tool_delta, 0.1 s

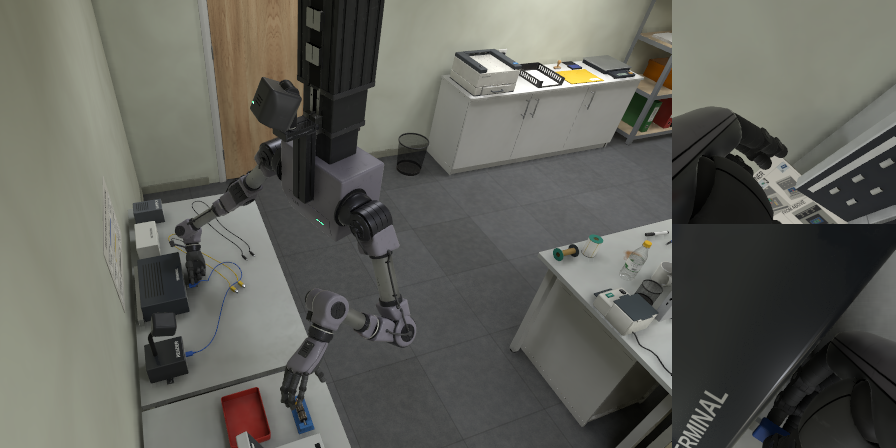R -505 1490 1328, 25 15 -95, -5 99 14, 5, tips 15 37 124, 21 57 125, 5 56 125, -12 43 56, -28 41 51. L -14 1108 643, 16 90 -40, 76 14 63, 96, tips 15 12 123, 26 -105 124, 5 -106 125, -16 -106 122, -40 -102 103. Base. Camera 1535, 4 65 76, 100 -6 0

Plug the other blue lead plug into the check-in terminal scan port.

R505499500500500499495t501517494i499491497m500494497r500499500l500500500 L500500500t500500500 B500500500
